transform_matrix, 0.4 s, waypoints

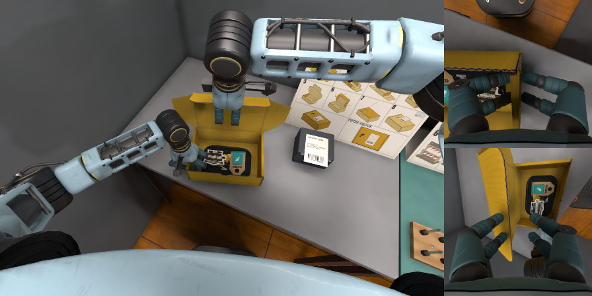R 464 24 1086, 33 0 -95, -95 1 -33, 40, tips 19 -30 131, 19 26 131, -19 26 131, -19 -27 131. L 414 144 838, 0 -8 -100, 1 100 -8, 8, tips 19 11 109, 19 -13 109, -19 -13 109, -19 12 109. Base. Head 6 59. Camera 121 8 1466, 51 5 -86, 10 -99 0
right matrix: -0.007 -0.945 0.326 0.464 -1.000 0.007 -0.002 0.024 -0.001 -0.326 -0.945 1.086; gripper: 0.040; thumb: 0.019 -0.030 0.131; index: 0.019 0.026 0.131; middle: -0.019 0.026 0.131; ring: -0.019 -0.027 0.131
left matrix: -1.000 0.009 0.000 0.414 0.009 0.996 -0.085 0.144 -0.001 -0.085 -0.996 0.838; gripper: 0.008; thumb: 0.019 0.011 0.109; index: 0.019 -0.013 0.109; middle: -0.019 -0.013 0.109; ring: -0.019 0.012 0.109
base: 0.000 0.000 0.000
head: 0.100 1.030

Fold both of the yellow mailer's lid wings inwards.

right matrix: -0.035 -0.998 0.055 0.479 -0.994 0.040 0.098 -0.021 -0.100 -0.051 -0.994 1.125; gripper: 0.037; thumb: 0.019 -0.027 0.131; index: 0.019 0.027 0.131; middle: -0.019 0.027 0.132
left matrix: -0.999 0.053 0.007 0.418 0.052 0.992 -0.111 0.156 -0.013 -0.111 -0.994 0.901; gripper: 0.031; thumb: 0.019 0.024 0.108; index: 0.019 -0.024 0.109; middle: -0.019 -0.023 0.109; ring: -0.019 0.024 0.109
head: 0.103 1.029
